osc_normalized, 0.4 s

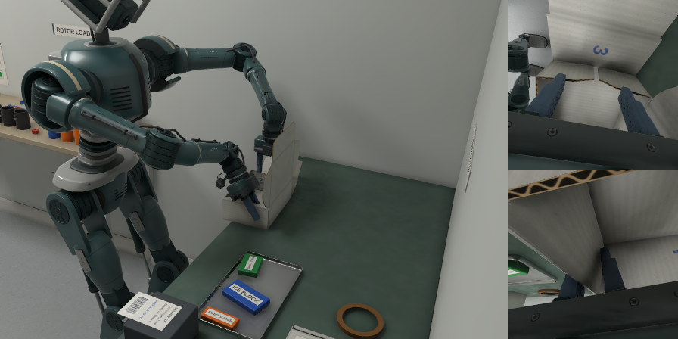R 493 70 844, 57 -8 -82, -1 99 -10, 21. L 441 289 881, 0 1 -100, 100 1 0, 71. Base. Camera 984 -1062 1592, -37 82 -44, 91 42 3

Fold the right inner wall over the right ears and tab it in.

[0.019, -0.012, 0.025, 0.130, 0.012, 0.084, 0.85, 0.000, 0.000, 0.000, 0.000, 0.000, 0.000, -0.32, 0.000, 0.000, 0.000]
